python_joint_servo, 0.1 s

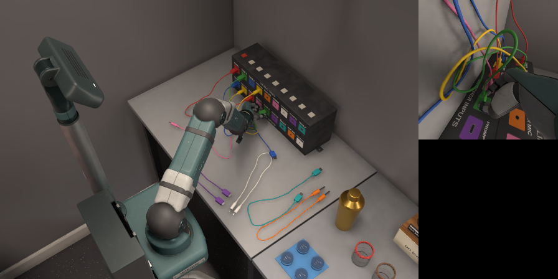R joints -32 60 90 -35 -70, 686 365 56, 84 -13 -52, 16 99 0, 9, tips 18 33 123, 16 69 126, 7 45 63. Torso joints 697. Base. Camera -114 -640 1497, 29 55 -78, 84 -53 -6
arm.servo_j([-0.564, 1.050, 1.567, -0.618, -1.216])
arm.gripper.move(0.009)
arm.move_thumb(0.018, 0.033, 0.123)
arm.move_index(0.016, 0.069, 0.126)
arm.move_middle(0.007, 0.045, 0.063)
torso.move(0.697)
base.move(0.000, 0.000, 0.000)

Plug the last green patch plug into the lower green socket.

arm.servo_j([-0.567, 1.052, 1.566, -0.620, -1.215])
arm.gripper.move(0.018)
arm.move_thumb(0.016, 0.023, 0.124)
arm.move_index(0.016, 0.071, 0.125)
arm.move_middle(0.007, 0.043, 0.070)
base.move(0.000, 0.000, 0.002)
